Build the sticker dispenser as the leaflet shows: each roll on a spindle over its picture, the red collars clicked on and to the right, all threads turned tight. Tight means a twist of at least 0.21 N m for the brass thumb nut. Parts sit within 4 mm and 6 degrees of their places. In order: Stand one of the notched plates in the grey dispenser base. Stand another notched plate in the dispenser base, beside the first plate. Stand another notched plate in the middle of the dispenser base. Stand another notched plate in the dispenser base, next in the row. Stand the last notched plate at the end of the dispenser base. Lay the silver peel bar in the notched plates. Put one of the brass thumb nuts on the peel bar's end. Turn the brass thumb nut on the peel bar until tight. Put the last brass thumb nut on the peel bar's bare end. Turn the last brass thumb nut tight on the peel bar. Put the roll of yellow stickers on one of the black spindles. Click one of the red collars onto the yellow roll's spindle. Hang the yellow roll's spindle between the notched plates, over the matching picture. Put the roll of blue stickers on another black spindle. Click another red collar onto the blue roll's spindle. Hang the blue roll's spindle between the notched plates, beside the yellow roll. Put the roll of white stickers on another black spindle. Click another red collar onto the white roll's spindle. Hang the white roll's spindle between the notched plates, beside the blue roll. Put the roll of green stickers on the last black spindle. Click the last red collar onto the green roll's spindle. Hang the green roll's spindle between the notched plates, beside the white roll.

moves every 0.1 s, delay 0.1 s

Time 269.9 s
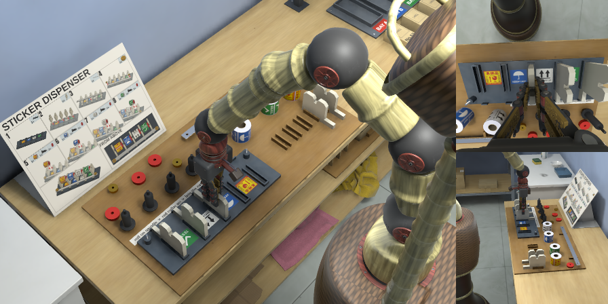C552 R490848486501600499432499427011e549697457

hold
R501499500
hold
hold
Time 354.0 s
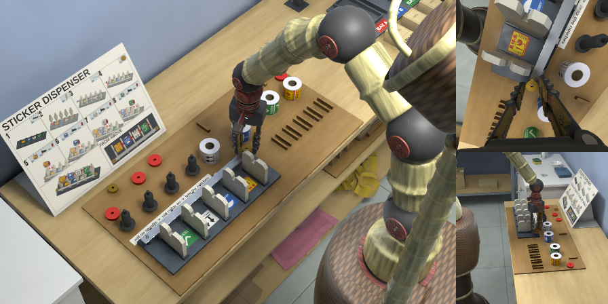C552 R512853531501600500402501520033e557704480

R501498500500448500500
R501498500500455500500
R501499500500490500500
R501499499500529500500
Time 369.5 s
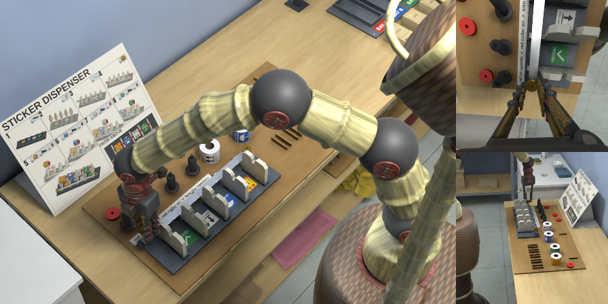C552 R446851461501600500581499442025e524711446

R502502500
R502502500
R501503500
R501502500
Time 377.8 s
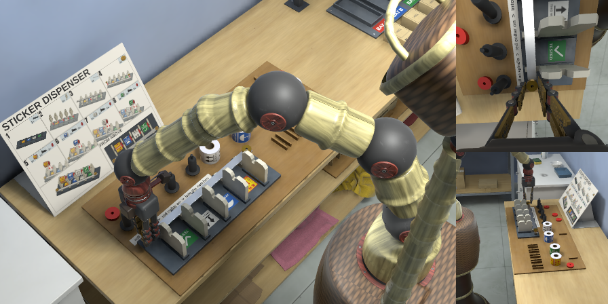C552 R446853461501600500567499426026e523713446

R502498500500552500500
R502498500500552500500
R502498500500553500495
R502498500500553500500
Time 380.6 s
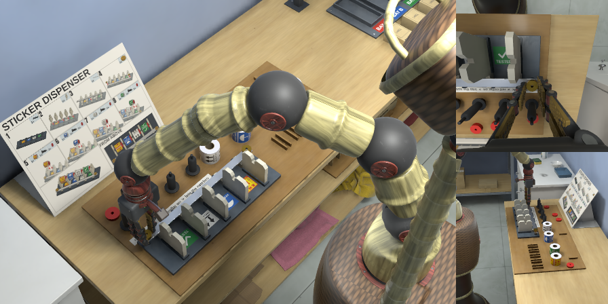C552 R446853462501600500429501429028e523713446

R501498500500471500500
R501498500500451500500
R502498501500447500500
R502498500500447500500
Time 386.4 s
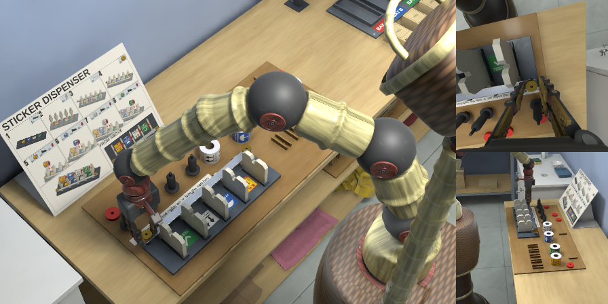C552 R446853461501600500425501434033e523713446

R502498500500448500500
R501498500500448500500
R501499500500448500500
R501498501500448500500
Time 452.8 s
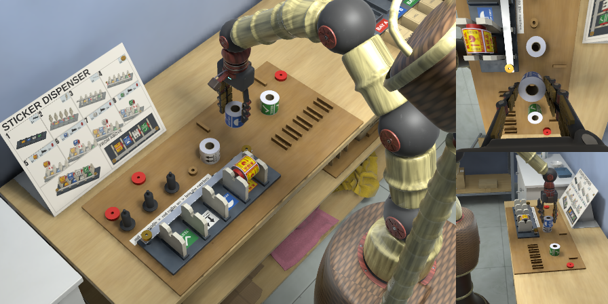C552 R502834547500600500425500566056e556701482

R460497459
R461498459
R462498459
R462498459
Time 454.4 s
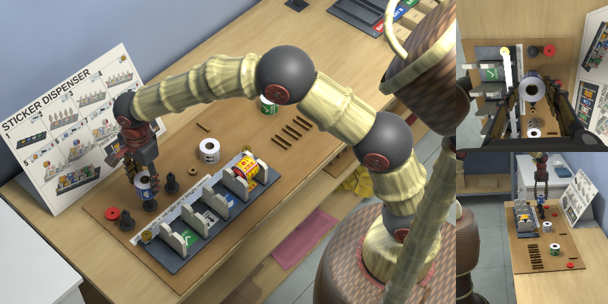C552 R446837489501600500425501566056e527708458

hold
hold
hold
R502498501
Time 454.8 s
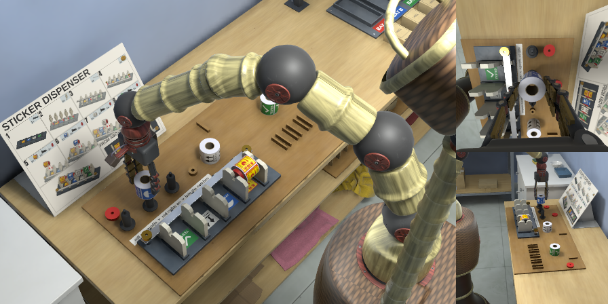C552 R446837489501600500425501566056e528708458

hold
R503498501
R502498501
hold
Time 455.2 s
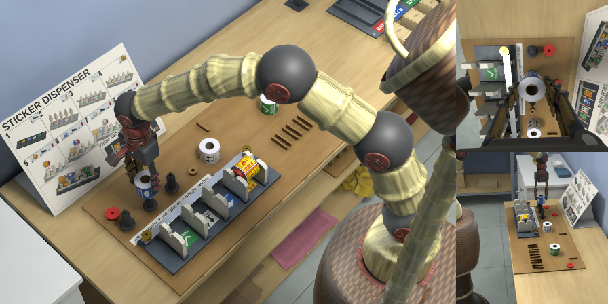C552 R446837490501600500425501566056e528708458

hold
hold
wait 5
R502503500
R502508500
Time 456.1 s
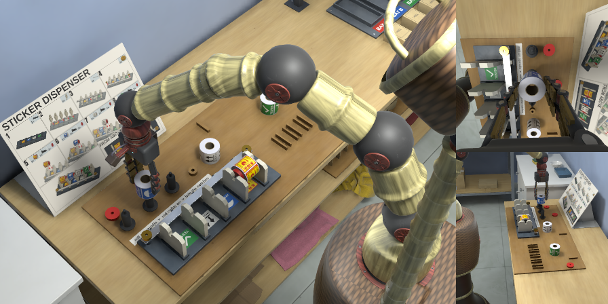C552 R446837490501600500425501566056e528708459

R502511500
R501511501500500501500
R501514501
R502518500
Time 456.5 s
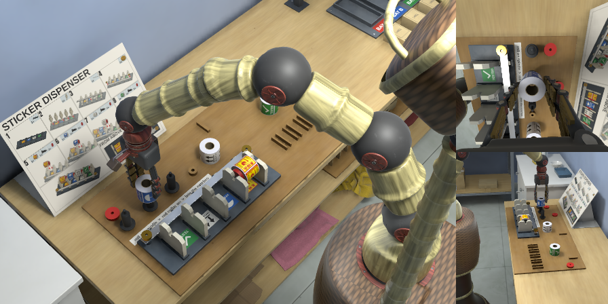C552 R446842490501600500425501566056e526710459

R502521500
R501521500
R501517500
R502512500
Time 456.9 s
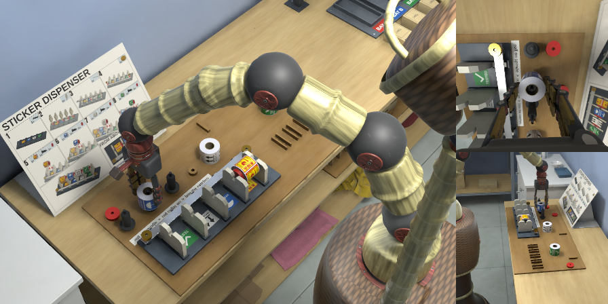C552 R446852490501600500425501566056e523715461

R502504500
R502500500
hold
hold
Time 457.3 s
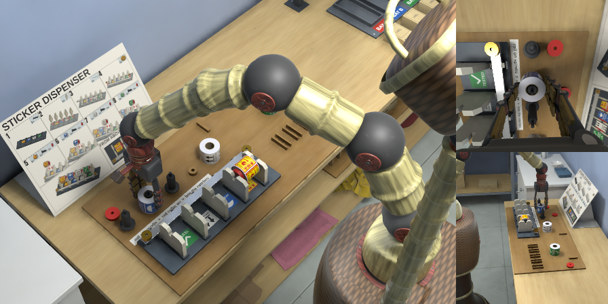C552 R446854490500600500425500566056e522717461

R501499500500500500514
hold
hold
hold
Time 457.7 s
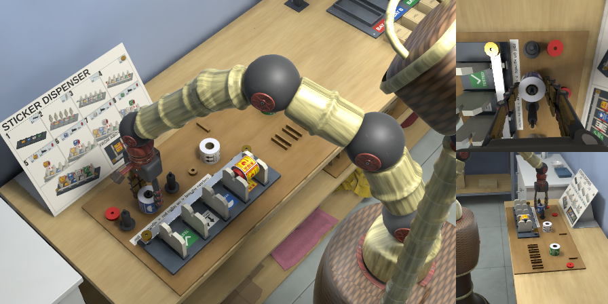C552 R446855490501600500425501566057e521717461

hold
hold
hold
hold
R502491500
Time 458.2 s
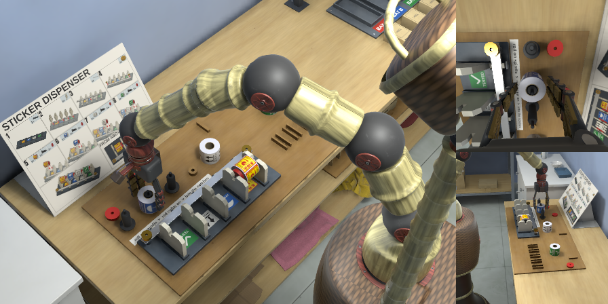C552 R446855490501600500425500566070e521717461

R501483500500499500500
R496470499500495500500
R490464497500490500484
R479470495500480500500
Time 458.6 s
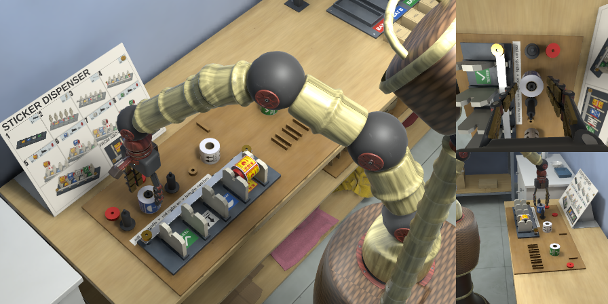C552 R444846490500600500421500562070e523714460

R471484494500472500500
R466495493500468500500
R466501493500468500500
R469510493500469500500
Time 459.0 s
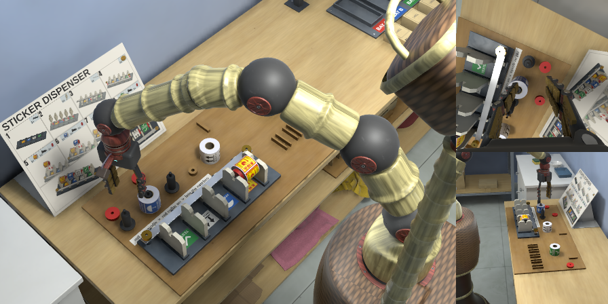C552 R432841487501600500403501525062e519716458

R473519494500472501500
R482528495499481501500
R491531498500491501500
R498526500500497501500
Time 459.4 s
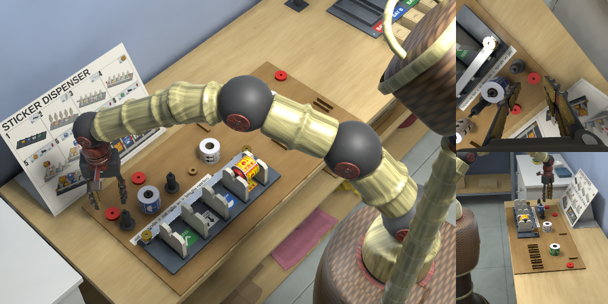C552 R421851485502600499400502491054e509727458

R501517500
R502506500
R502501500
hold
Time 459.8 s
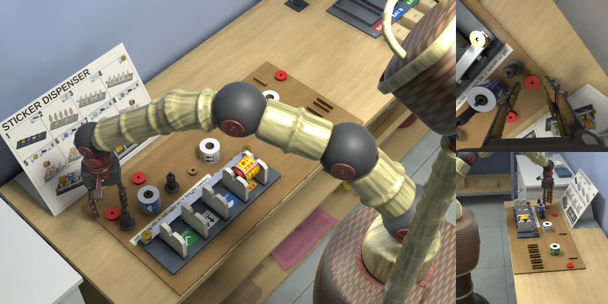C552 R421857485501600499401501490054e507732459

hold
hold
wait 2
R502503500
R501509500500500501475
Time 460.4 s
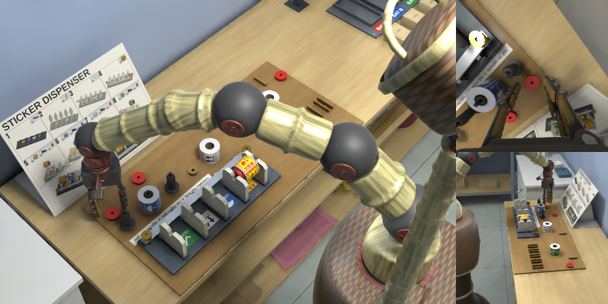C552 R421858485501600499401501490054e507732459

R501513500
R501512500
R502506500
hold
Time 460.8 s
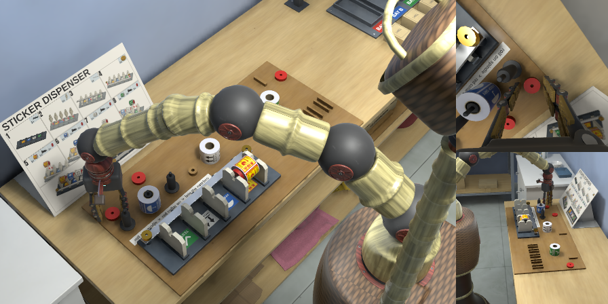C552 R421864485501600499401501490053e506735459

hold
hold
hold
hold
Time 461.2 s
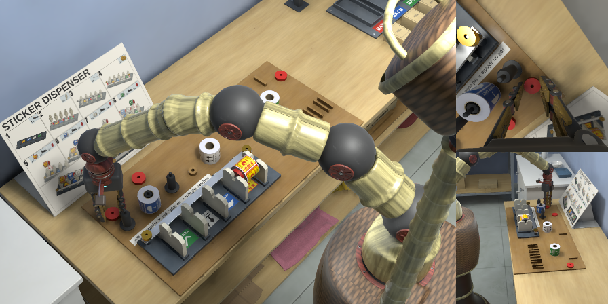C552 R421863485500600499401500490038e506735459

R501493500
R502485500
R503472501500501500500
R508463502500502499500
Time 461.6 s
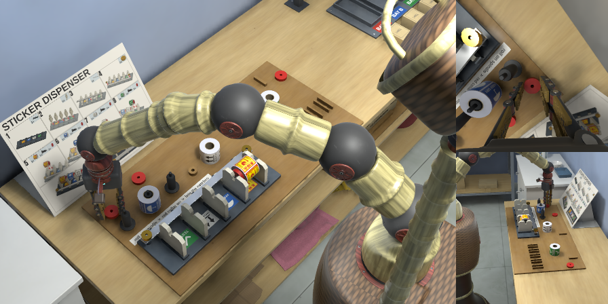C552 R421860485500600500400500490037e506734459

R518459504500506499500
R528461506500510500500
R539468508500514500490
R544476509500517499500
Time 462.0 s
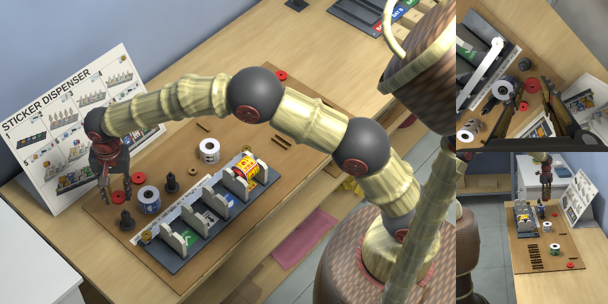C552 R429844487500600500400500501037e514722458

R544485509499517499500
R536490508499514499500
R522500505500508499500
R508507502
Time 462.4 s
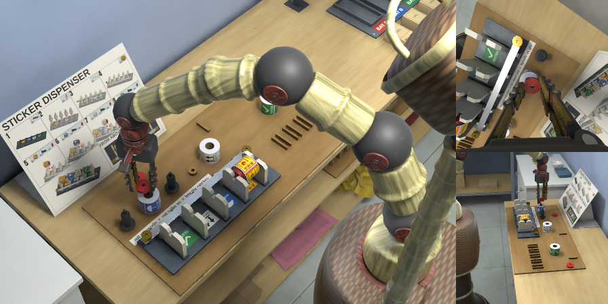C552 R445838490500600499403500523037e526710459

R501507500
hold
R502498500500500500500
hold
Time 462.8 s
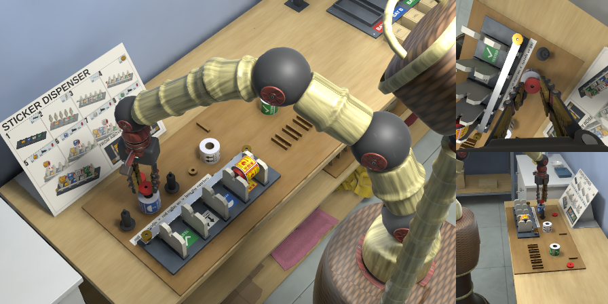C552 R445841490501600500403501523037e526710459

hold
hold
hold
hold
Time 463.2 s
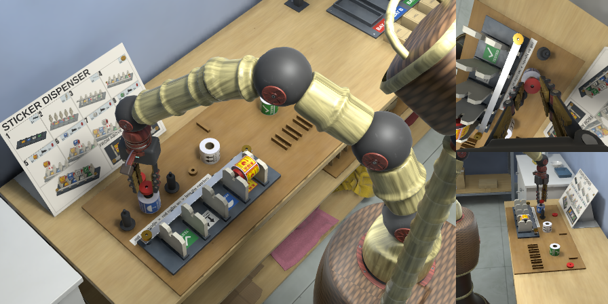C552 R446841490501600500403501524037e526710459

hold
R502498500
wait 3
R503500499
R503501499
R503501499
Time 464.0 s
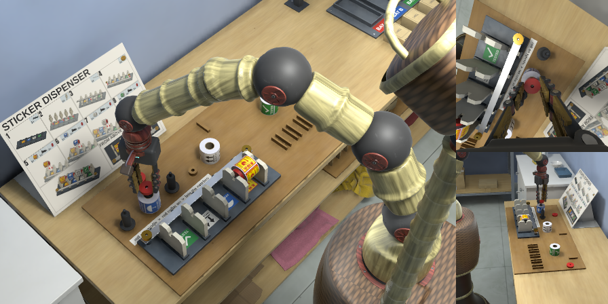C552 R446841490501600500403501524037e526710459

R502500500
R502501500
R502502500
R502503500
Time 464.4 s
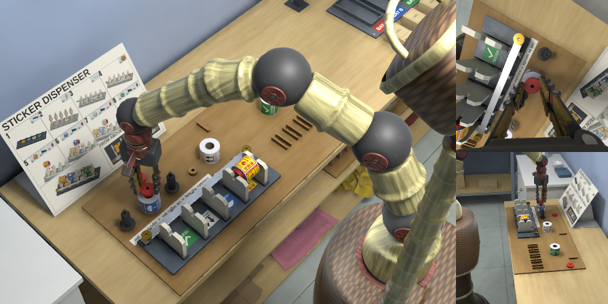C552 R446842490501600500403501524037e526711459

R502504500
R502506500
R501505501
R501504500
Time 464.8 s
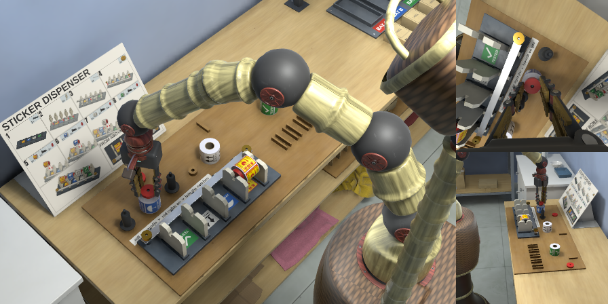C552 R446845490501600500403501524037e525712460

R502504500
R502504500
R502505500
R502508500
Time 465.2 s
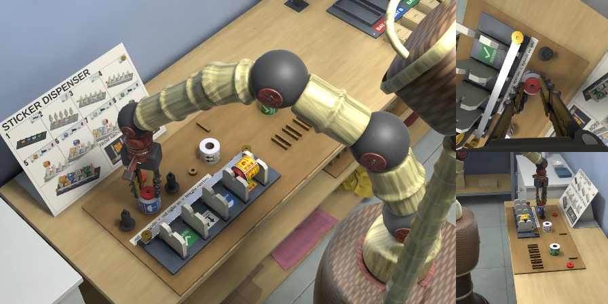C552 R446846490500600500403500524037e524713460

R502510500
R502513500
R502515500
R501499500
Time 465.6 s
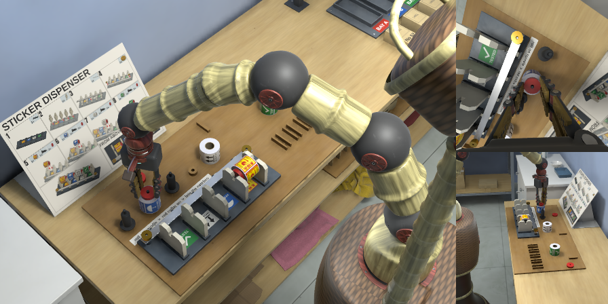C552 R446847490501600500403501524037e524713460

R502498500
hold
hold
hold
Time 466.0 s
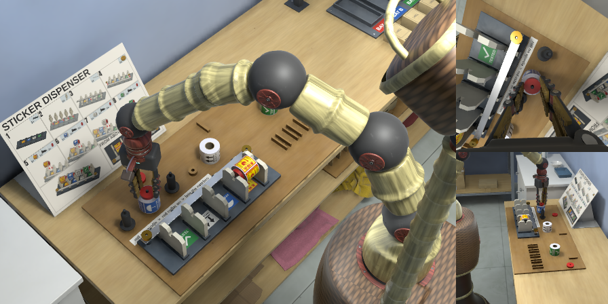C552 R446847490501600500403501524037e524713460

hold
hold
hold
R502498500500500500517
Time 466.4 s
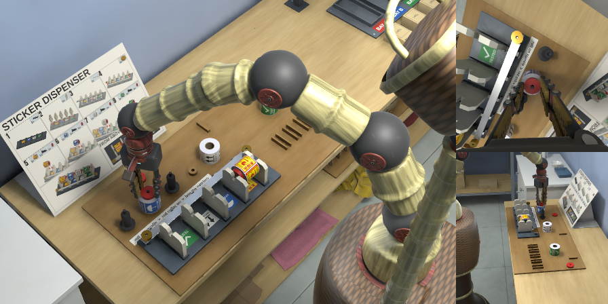C552 R446847490501600500403501524037e524713460

hold
hold
hold
hold
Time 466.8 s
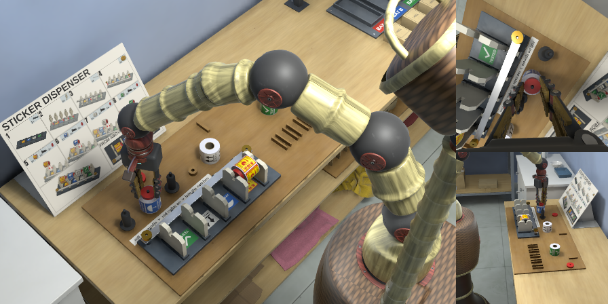C552 R446847490501600500403501524037e524713460

hold
hold
hold
hold
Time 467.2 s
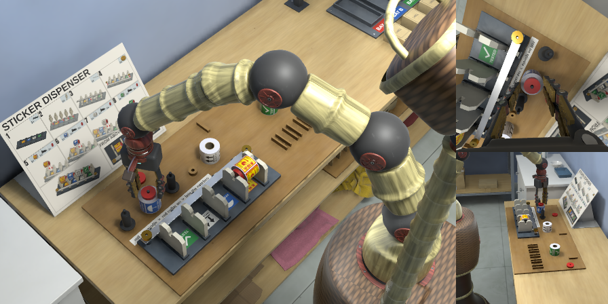C552 R446847490501600500403501524054e524713460

hold
R502492500499500500500
R502488500497501501500
R502489500490504506500
R504495501481508510513
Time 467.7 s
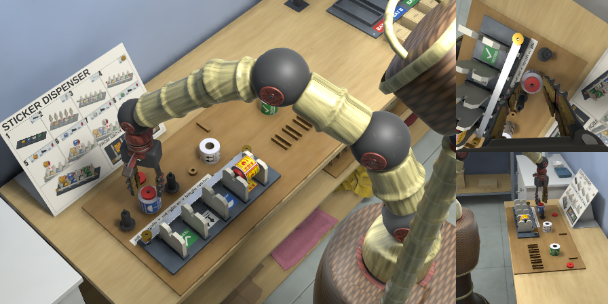C552 R446844490499600497403500525054e526712460

R504499503475511512500
R502500503473512514500
R501501502472512515500
R502501501472512515500
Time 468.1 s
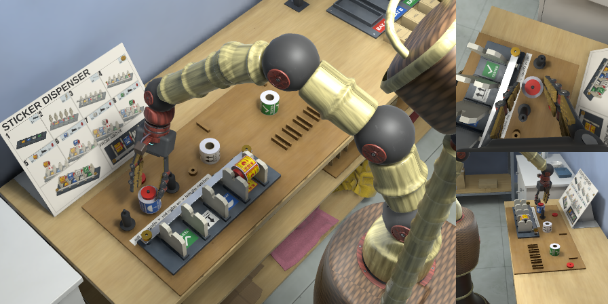C552 R447844490479591464409495540062e531712471

R503500502472512515500
R503500502472512515500
R502500503473511515500
R502500502476510513500
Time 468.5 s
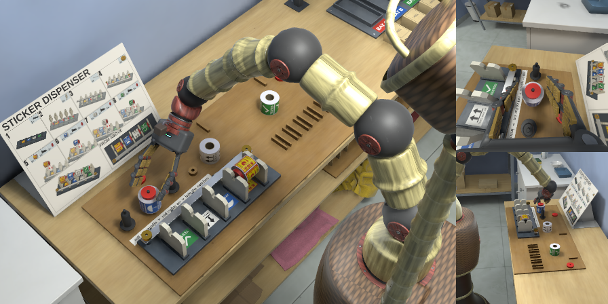C552 R447844490454564439418496557067e534721484

R502500502482508510500
R502499501489505506500
R502499500494503503500
R501498500
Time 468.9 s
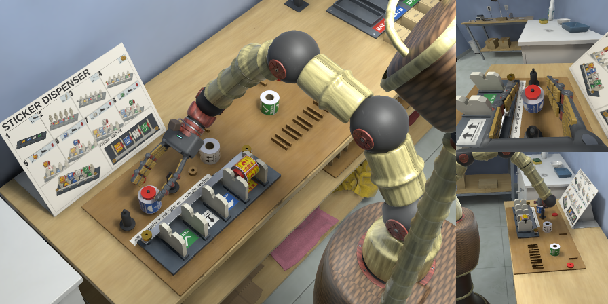C552 R447845491441544432424501565067e535731493

hold
hold
hold
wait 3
R501505499
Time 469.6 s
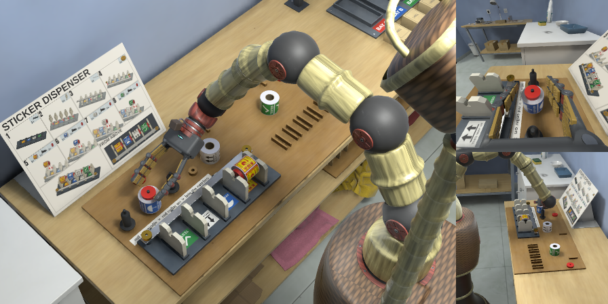C552 R447845491441543432425501566067e535731494

R500512499
R500521499500500501500
R500526500500500501480
R502524499
